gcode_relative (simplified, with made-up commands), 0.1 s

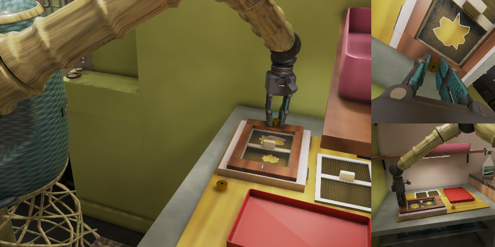R 814 102 68, 0 0 -100, -99 13 0, 25. Camera 456 -902 564, 7 89 -45, 100 -7 0

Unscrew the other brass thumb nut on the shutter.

G91 G1 X0.1 Y-0.5 Z0.0 A-0.1 B0.0 C11.8 S13.2
